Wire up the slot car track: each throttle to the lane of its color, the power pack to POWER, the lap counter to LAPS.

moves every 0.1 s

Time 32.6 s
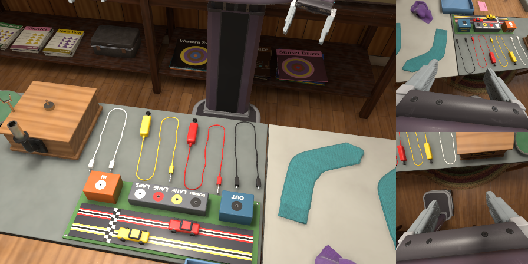C551 R409643501503596471400505505094e453538532 L573645453467567433410498543094e586540508

R501499500 L501500500
B504499500
B515496500
B530492500
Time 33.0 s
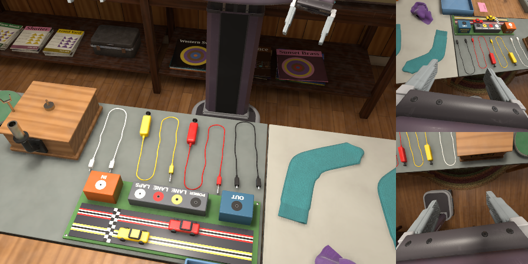C551 R408643499503595470400505505094e452538530 L572644451467566433410498543094e585540505

L498501495 B543488500
B551486500
B555485500
B554486500
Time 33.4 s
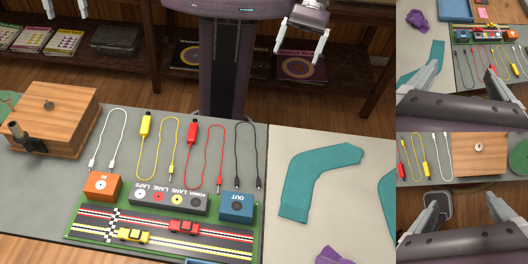C551 R397644475503596471400505505094e443538510 L562645427467567434410498543094e577540485

B548487500
B537490500
B523494500
hold
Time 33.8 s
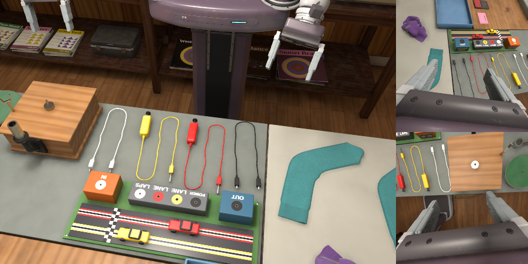C551 R391644461504596471400505505094e436538495 L556645414467567434410498543094e570539470

hold
hold
hold
hold
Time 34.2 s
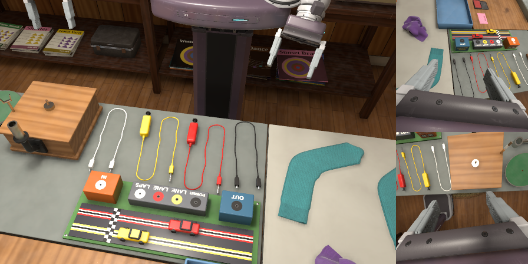C551 R392643464503596471400505505094e436538494 L557645416467567433410498543094e570540470

hold
hold
hold
hold
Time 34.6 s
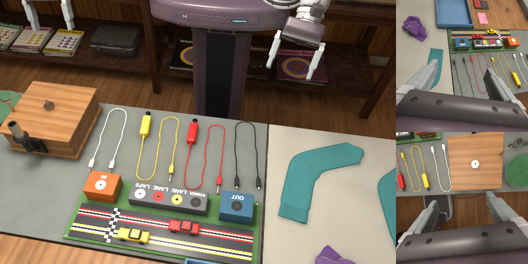C551 R392643463503596471400505505094e436538494 L556645415467567433410498543094e570540470

R506502498500496501500
R512507492501492503492
R521514486503484505500
R529519481504477508488
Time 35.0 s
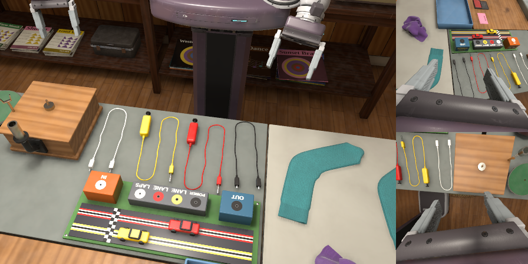C551 R398648458503597474401500487080e437538492 L556645415467567433410498543094e570540470

R533521479503471510500
R534521479503468512495
R533521479503466513500
R531520479503465513495
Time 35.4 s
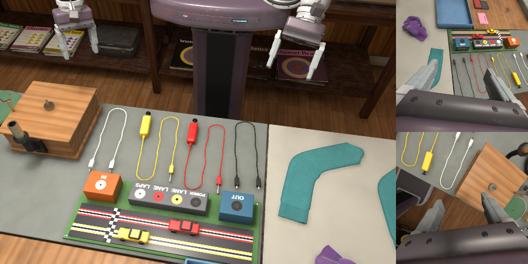C551 R413658449496598479420485443070e441541484 L556645415467567433410498542094e570540470

R529520480502465513500
R528519480501465513495
R529518479501464512500
R529517479501464512495
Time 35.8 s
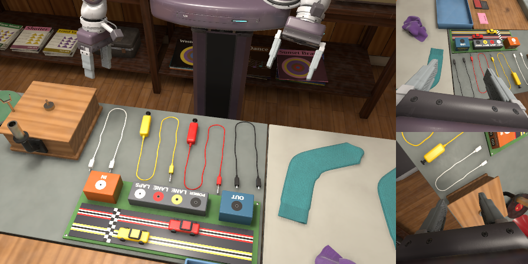C551 R425667440488597478464475410060e447547477 L556645415467567433410498542094e570540470

R528517479500464512500
R528518478500464512495
R529518478500464512500
R530518477500464511495
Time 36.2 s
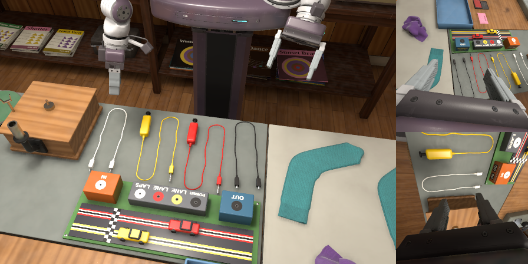C551 R437675431484595472520475405050e455555471 L557645415467567433410498543094e570540470

R531518476501464511500
R532519476501464510495
R534520476501464509500
R535520476501464509494
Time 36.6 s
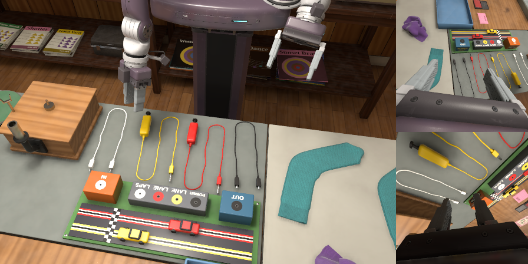C551 R451685421486593466569484429039e461563461 L557645415467567433410498542094e570540470

R536522475501464509500
R537524474501465508500
R538527473501467507500
R537530472502469506500
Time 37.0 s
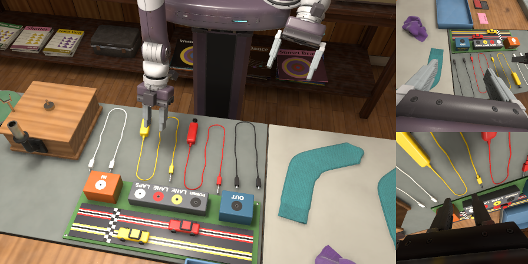C551 R467696409493593463596496471039e470573450 L557645415467567433409498542094e570540470

R531535472502474504500
R523537475501480503500
R512529483500489501500
R504519490
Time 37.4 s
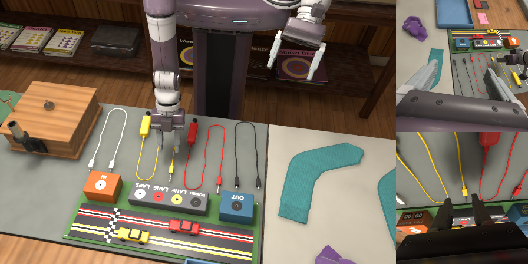C551 R475710400498593464600500495039e475588441 L557645415467567434410498543094e570540470

R500509496
R500502500499500500500
hold
R500499500
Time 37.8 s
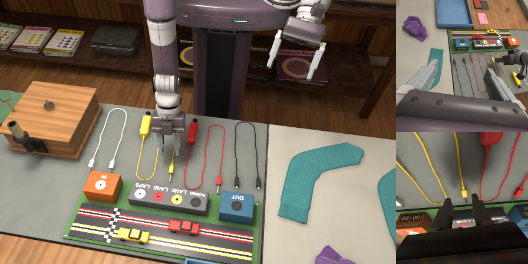C551 R475712400498593463600500495039e475591440 L557645415467567433410498543094e570540470

hold
hold
R499499501
R499498501
hold
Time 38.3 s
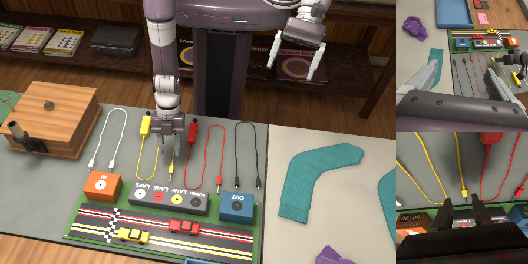C551 R475712399498593463600500495039e475591440 L557645415467567433410498543094e570540470

hold
hold
R500503499
R501508497500500500495
R502514494500501500500
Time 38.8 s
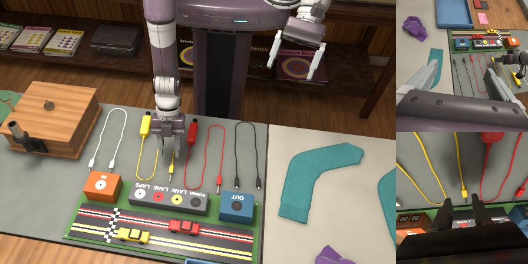C551 R475713398498593463600500495038e475593440 L557645415467567433410498543094e570540470

R503518492500501500493
R503518492
R501516493
R500512495
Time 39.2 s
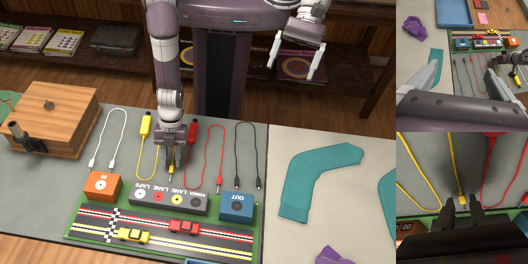C551 R477721395498593464600500494031e476601437 L557645415467567433410498543094e570540470

R500509496
R500506498
R499503500500500500497
R499500500
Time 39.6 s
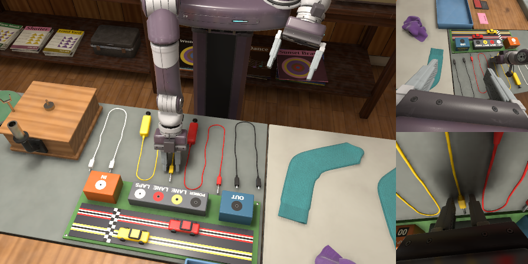C551 R476725393498593464600500494028e476604436 L557645415467567433410498543094e570540470

hold
R500499501500500500472
hold
hold
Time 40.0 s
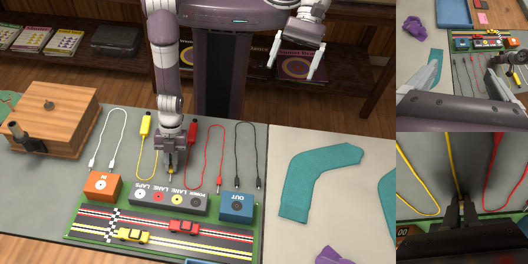C551 R476725393498593464600500494013e476604436 L557645415467567433410498543094e570540470

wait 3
R500492500
R501484499500498500500
R502477497501489502500
R503473497502479504500
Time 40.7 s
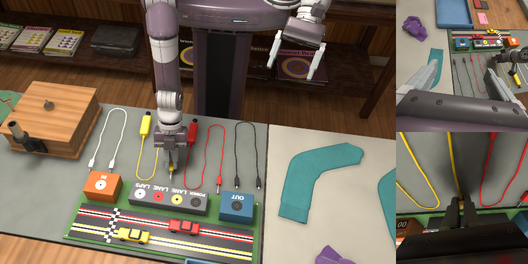C551 R477719392499593464600502501013e475599437 L557645415467567433410498543094e570540470

R503474497503471507500
R503478497504467509500e497483505
R502483496504468511500e499494514 Le499500500
R500487497503472512500e502498514 Le500500499
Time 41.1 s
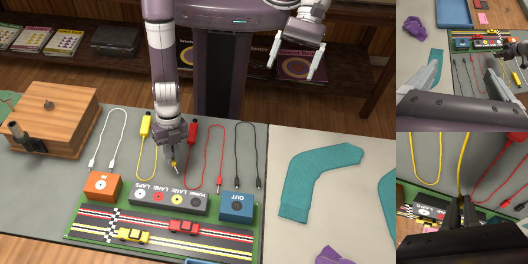C551 R478709391503595469588512546013e474592440 L557645415467567433410498543094e570540470

R500488497502474513500e505497508 Le500500498
R500487496502472516500
R500487495502469519500
R500487493502468521500
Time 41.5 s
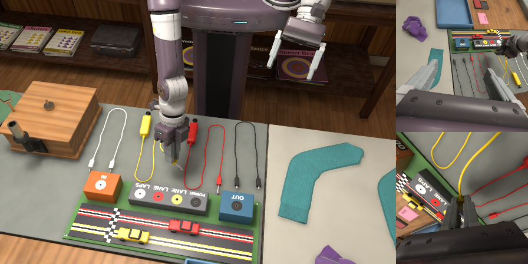C551 R478704389492596472556528578013e477591444 L557645415467567433410498543094e570540470

R500488492502468522500
R501489491500469523500
R501490490499470524500
R501490489498470525500
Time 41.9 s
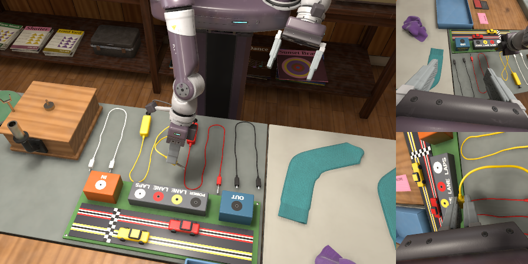C551 R478700384474590465503537593013e483593447 L557645415467567433410498543094e570540470

R501491487497471525500
R502492485496472526500
R502493485495472526500
R504493483493472526500
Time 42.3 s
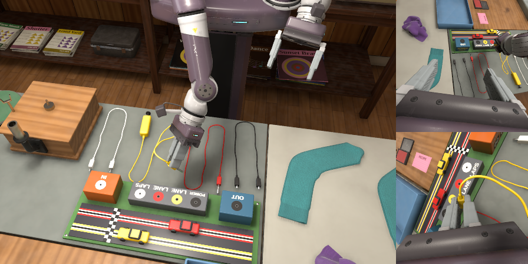C551 R479696378461575447451532581013e488598450 L557645415467567433410498543094e570540470

R505495482492472526500
R505496480490473527500
R505499479489474526500
R505505479489477524500
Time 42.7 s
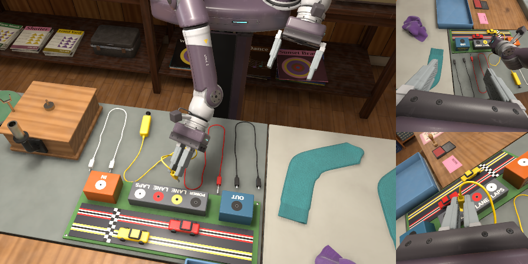C551 R482694368462550423414512550013e489610452 L557645415467567433410498543094e570540470

R504510481490481519500
R501514487494489510500
R498514493
hold
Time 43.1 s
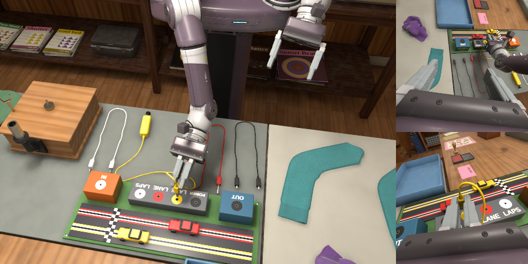C551 R483699362468536412406500534013e488622451 L557645415467567433410498543094e570540470

R498502501
hold
hold
hold
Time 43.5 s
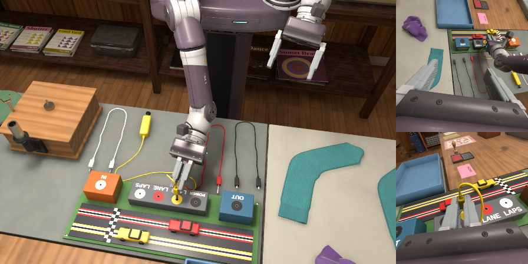C551 R483700362468536412406500534013e488623451 L557645415467567433410498543094e570540470

R499501501
R499502502
R499502502499500500500
R500502501
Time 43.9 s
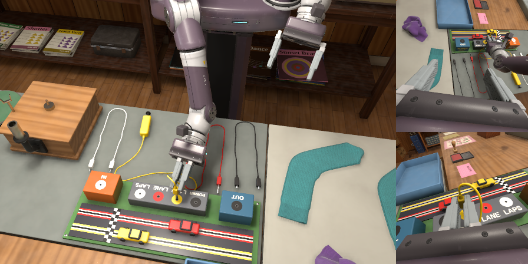C551 R482701362468536412406500534013e487624451 L557645415467567433410498543094e570540470

R500503501
R499503501
R499503501
R500504501
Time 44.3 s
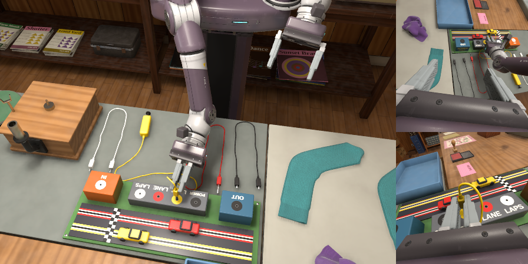C551 R482703362468536412406500534013e488626451 L557645415467567433410497543094e570540470

R500505501
R500507501
R499508501
R499508501
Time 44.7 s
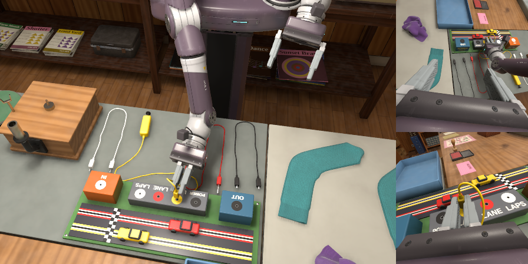C551 R482706362468535412406500534013e488629451 L557645415467567433410498543094e570539470

R499510501e501505495 Le500500499
R499511501502500500500
R499511501
R499514500503499499500
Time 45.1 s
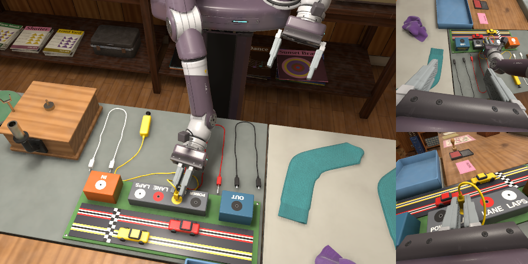C551 R482708362468535412406500535013e488631449 L557645415467567433410498543094e570539469

R499517500
R499516500
R499513500503500499500
hold
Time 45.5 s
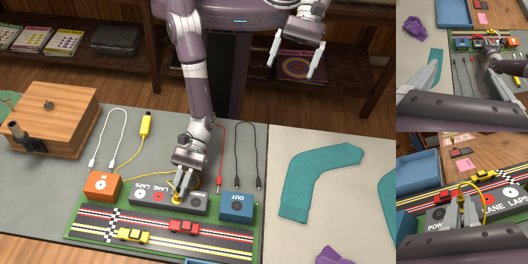C551 R482710362468535412406500534013e488633449 L557645416467567433410498543094e570539469

hold
hold
R499507501503499499500
R499504501502499499500
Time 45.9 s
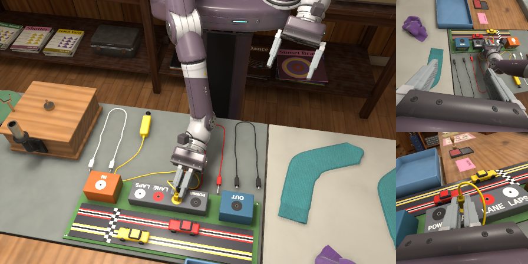C551 R482710362468535412406500534013e488633449 L557645415467567433410498543094e570540469

R499501501
R500498501501500500500
hold
R500497501500500500500
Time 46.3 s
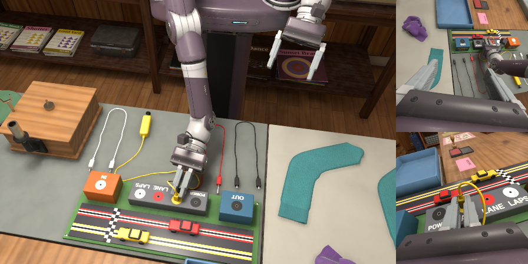C551 R482710362468536412406500534013e488632449 L557645415467567434410497543094e570540470

hold
hold
R500497501500500500515 L504503501501499499500
R500497502 L511508501503498497500
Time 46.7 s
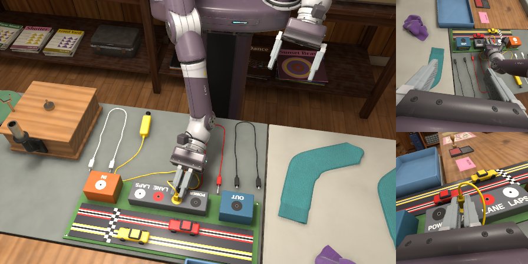C551 R482710362469536412406500534013e488632449 L558646414468568434409498542094e570540469

R502494508 L522511499505497493500
R505490516499501499516 L531511499508495490500
R511482529500503494500 L537507500511493487500
R513478531501507487500 L539503500512492485500
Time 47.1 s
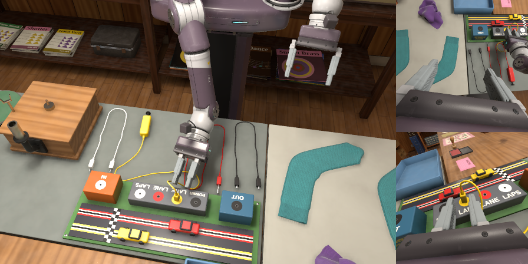C551 R486704369468538413407507536029e490625452 L572650414485580442407507535094e572539468

R512478525501513478500 L539498498513491485500
R510479518501518470503 L538495497513491485500
R510481514501521467500 L538493496512492485500
R511484513501523467500 L536491497510493487500
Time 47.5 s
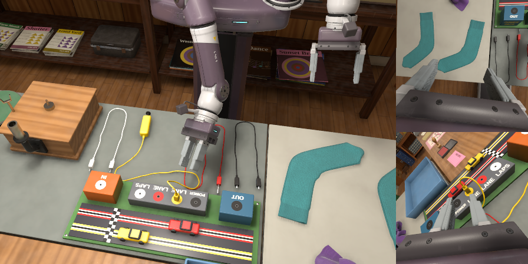C551 R491696377467553422431542558032e493609457 L589649412508590457406521526094e571536468

R513487514501524468500 L528491499507495491500
R515491515500525468500 L518493500504497495500
R515494515500526469500 L509496501
R516496515501526470503
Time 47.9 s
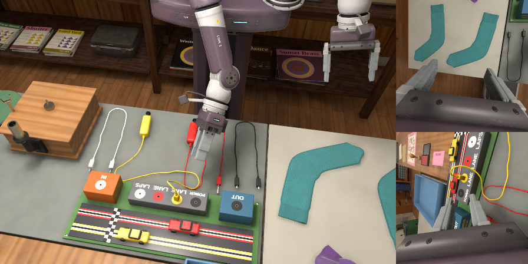C551 R498692382468568434481564575032e494600459 L596647412515591462406525524094e572535466

R516498515501527470500 L500497501500500499500
R516500515500528471500
R517501515500529472500
R517503514501530473500 L499499501
